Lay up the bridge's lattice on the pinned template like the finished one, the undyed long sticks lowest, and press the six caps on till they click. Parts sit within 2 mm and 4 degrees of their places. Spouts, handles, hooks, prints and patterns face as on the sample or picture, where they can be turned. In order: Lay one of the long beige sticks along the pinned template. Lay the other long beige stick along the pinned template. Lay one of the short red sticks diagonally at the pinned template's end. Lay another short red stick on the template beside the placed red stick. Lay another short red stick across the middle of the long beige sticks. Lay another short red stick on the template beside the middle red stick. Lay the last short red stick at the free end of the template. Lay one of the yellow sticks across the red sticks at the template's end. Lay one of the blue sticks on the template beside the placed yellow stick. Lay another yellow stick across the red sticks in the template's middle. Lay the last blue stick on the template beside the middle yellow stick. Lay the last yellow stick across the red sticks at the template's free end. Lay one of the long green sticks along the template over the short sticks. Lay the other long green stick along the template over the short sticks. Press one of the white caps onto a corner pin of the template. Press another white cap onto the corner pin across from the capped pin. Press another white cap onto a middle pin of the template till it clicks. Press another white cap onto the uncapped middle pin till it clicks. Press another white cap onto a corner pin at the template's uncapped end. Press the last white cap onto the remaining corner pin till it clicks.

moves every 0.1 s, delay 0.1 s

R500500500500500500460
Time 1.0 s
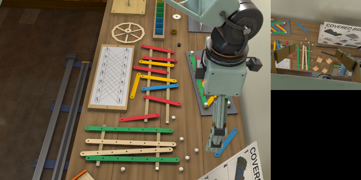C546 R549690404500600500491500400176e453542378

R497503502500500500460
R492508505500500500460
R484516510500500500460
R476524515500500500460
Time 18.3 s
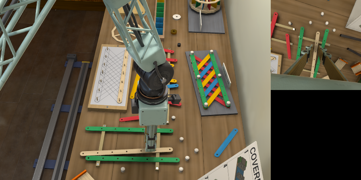C546 R511752431500600500505500400026e469560408

R500515500
R500515499
R500511499
R500508500
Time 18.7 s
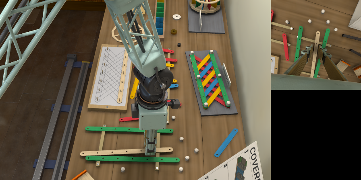C546 R511758431500600500505500400026e473563410

R500504500
R500502500
hold
hold
R500500500500500499490
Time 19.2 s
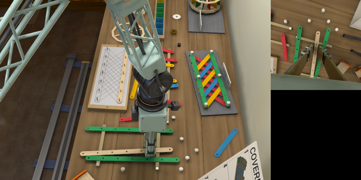C546 R511759431500600500505500400026e474565410

hold
R500500500500500500500
hold
hold
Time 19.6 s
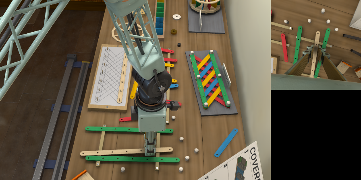C546 R511759431500600500504500400018e474565411

hold
R500494500
R500487501500499500500
R499475503500497500500
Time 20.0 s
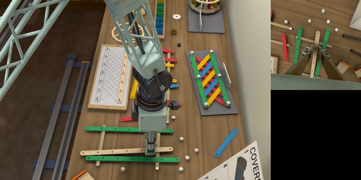C546 R512758431500600500505500400018e473564410

R497468508500494500500
R491468522500488500500
R485476538500484500500
R481488548499482501500
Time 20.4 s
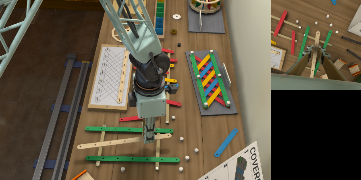C546 R509746437501600500517500401018e464556408

R479495551499481501500
R480500552500481501500
R479501552501481501500
R479500552502481501500
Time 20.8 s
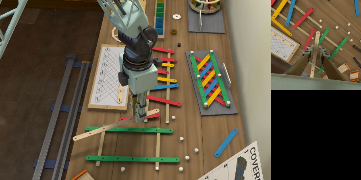C546 R501743458501600498543498410018e456556420

R479501553502481501500
R479501553502482501500
R479502553502482501500
R479501552502482501500
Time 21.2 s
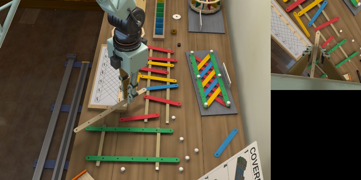C546 R493744480501600498565498424018e449559433

R479500552502481501500
R479501552502481501500
R479501553502481501500
R479501553502482501500
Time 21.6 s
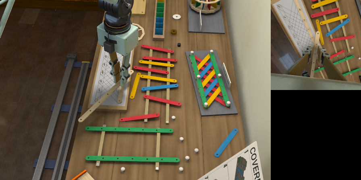C546 R484743502501600498583499445018e443564445

R479501552502482501500
R479501552502481500500
R480501552502481500500
R480502552502482501500
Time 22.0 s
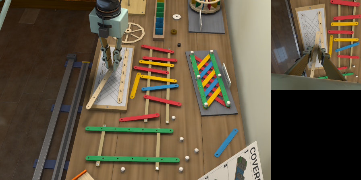C546 R476743523501600498595499469018e437569456

R481504550502483501500
R484510542502487500500
R488515531502492500500
R494516517
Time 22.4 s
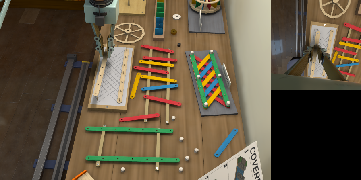C546 R468746542501600498599499490018e431577467

R498514506
R500509500
hold
hold
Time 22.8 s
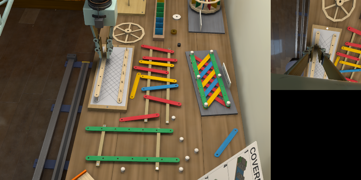C546 R467751545500600500600500491018e431582471

hold
hold
R501501500
R501503500
R500506500
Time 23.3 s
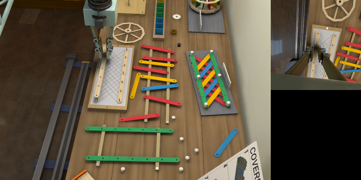C546 R467751545500600500600500491018e432581471

R500508500
R500509500
R500509500
R500509500
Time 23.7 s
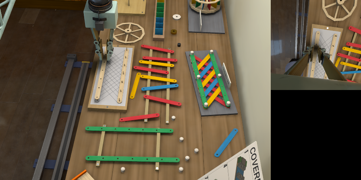C546 R468754545500600500600500491018e432583472

R500507500
R500505500
hold
hold
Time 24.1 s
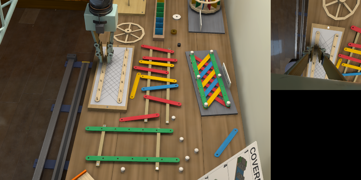C546 R468757545500600500600500491018e433585474

hold
R500500500500500500507
hold
hold
hold
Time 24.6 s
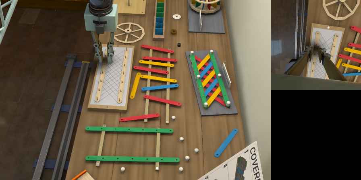C546 R468757545500600500600500491025e433585473

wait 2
R500494500
R500487500500500500503
R502476496500503500500
R504471490500507500500
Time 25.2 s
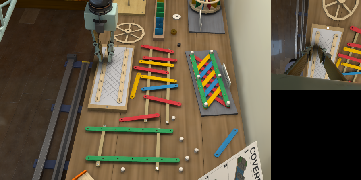C546 R468754545500600500600500491025e432583472

R509475479501512500500
R513483470501517499500
R516493464500519499500
R516496462500520499500
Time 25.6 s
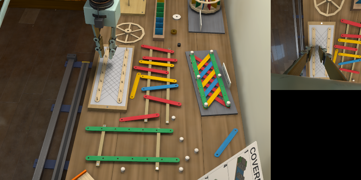C546 R471744537501600502597499475028e432574464

R517499462500520499500
R517500462500519499500
R517500463500519499500
R517500462499519499500
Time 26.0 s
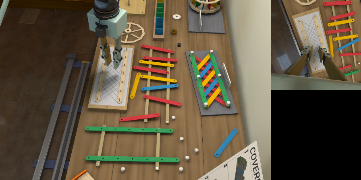C546 R478743522503600503586499449028e436568455

R517500462499519499500
R517500462500519499500
R516500462500520499500
R516500462500520499500
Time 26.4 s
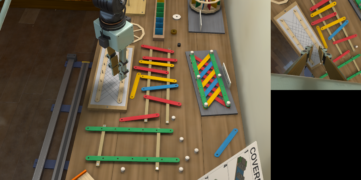C546 R484744506505600503568499427028e440564446

R516500463499519499500
R517500462499519499500
R517500463500519499500
R517500462500519499500
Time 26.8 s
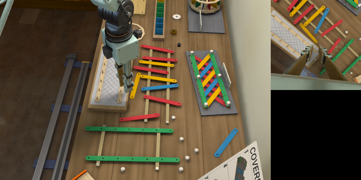C546 R491744490507600503545500411028e445560438

R517502462499520499500
R516505464499519499500
R513513469499515499500
R510519477499511498500
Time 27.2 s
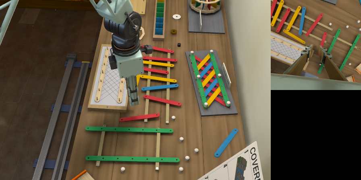C546 R498745474508600502518501402028e450558430

R506520487499506499500
R502515496
R500507500
hold
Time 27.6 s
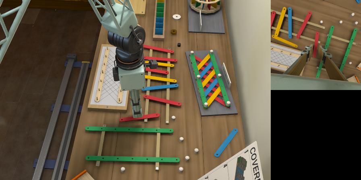C546 R501752467509600502508501400028e455562431

hold
hold
R501506501
R501512501
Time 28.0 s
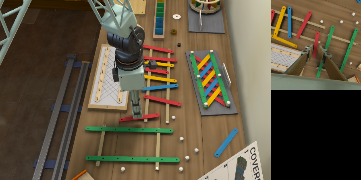C546 R501752468509600501508500400028e455562431

R502515501
R501514500
R501511500
R501509500
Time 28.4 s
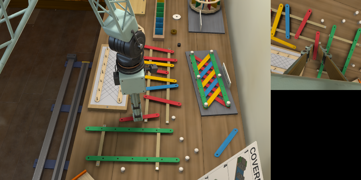C546 R501758468509600501508500400028e458566434

hold
hold
R500500500
hold
R500501500500500500488
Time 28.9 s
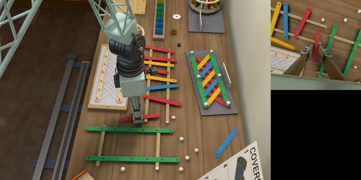C546 R501760468509600501508500400028e459567435

hold
hold
hold
hold
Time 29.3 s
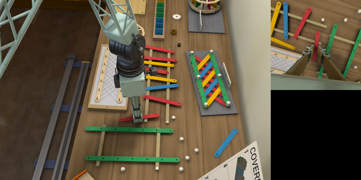C546 R501760468509600501508500400018e460567435

hold
R500494500
R500487500500501500500
R499478500500505500500
R498473502500510501500
R494472507500515502500
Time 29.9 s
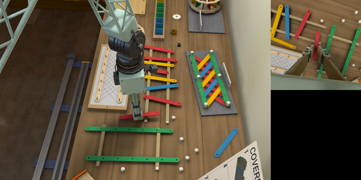C546 R501755468509600501505500400018e457564433

R489475513501518502500
R484483518501519502500
R481489522500520502500
R480495524500519502500
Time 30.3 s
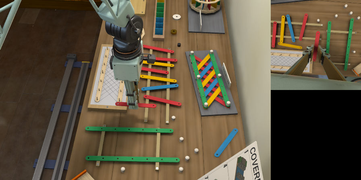C546 R497745473508600500481502402018e449558431

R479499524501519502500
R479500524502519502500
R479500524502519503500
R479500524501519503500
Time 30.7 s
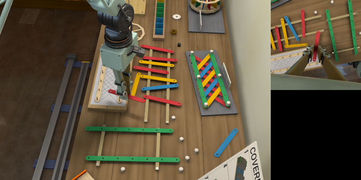C546 R489744483505600499454501411018e444559436

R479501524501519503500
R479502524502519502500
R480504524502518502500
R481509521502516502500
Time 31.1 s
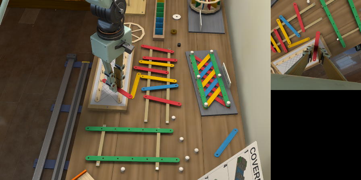C546 R480744493502600498431500428016e440560442

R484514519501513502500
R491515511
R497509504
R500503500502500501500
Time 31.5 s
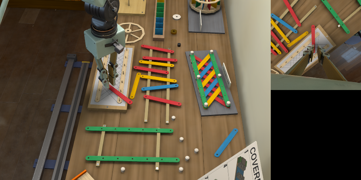C546 R474749501501600499419500442016e438564449

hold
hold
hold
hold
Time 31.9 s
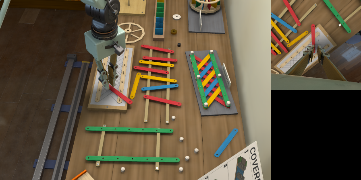C546 R474749501500600500419500442016e439564449

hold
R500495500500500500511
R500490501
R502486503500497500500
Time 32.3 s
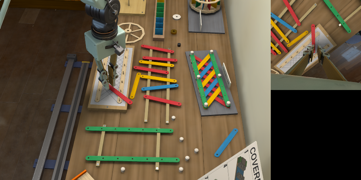C546 R474749501500600500419500442016e439564448

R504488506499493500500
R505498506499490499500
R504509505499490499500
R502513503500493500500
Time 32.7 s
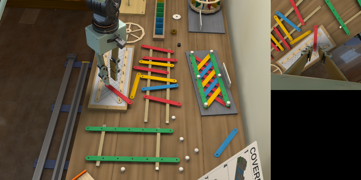C546 R475744502500600500424500435027e438563447

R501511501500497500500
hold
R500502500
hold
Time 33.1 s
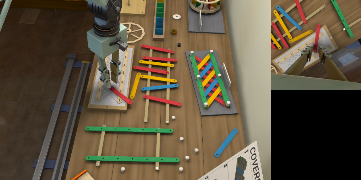C546 R476749503500600499428500430027e439566450

hold
R500494500500500500495
R501489499
R505492495
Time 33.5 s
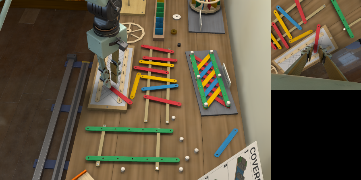C546 R476748503501600499428500430026e439565450

R509501492501500501500
R508508493
R503510496
R500508500
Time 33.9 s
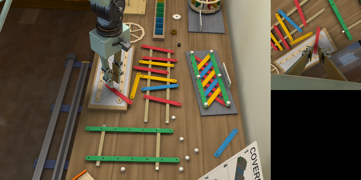C546 R478747501500600500428500430022e441564447

hold
hold
hold
R500506500
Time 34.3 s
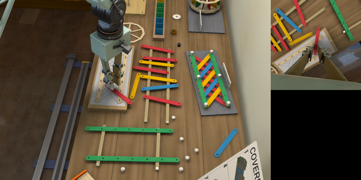C546 R478749501500600500428500430022e441566448

R500511499
R500515500
R499513500
R499512500
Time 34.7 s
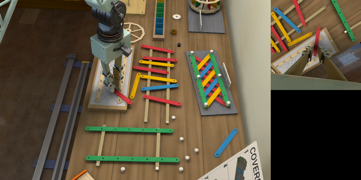C546 R478753500500600500428500430022e443568450

R500509500
hold
hold
R500502499500500500495
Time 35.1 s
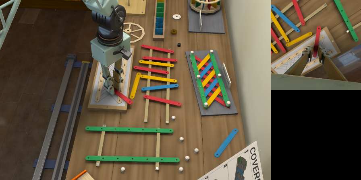C546 R478756501500600500428500430022e444570452

hold
hold
hold
R500502500500500500497
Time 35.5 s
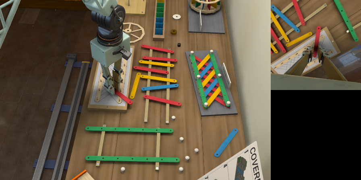C546 R478756501500600500428500430018e444570452

hold
hold
R500499499
R500495499
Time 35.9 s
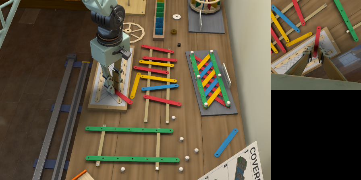C546 R478756501501600500428501430018e443570452

R500490500
R500486500
R500485500
R500486500
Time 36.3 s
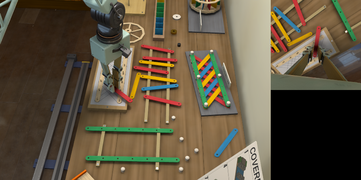C546 R478753500500600500428501430018e442567450

R500487500500501501500
R498488501500502501500
R491488506500506500500
R482490511499509500500
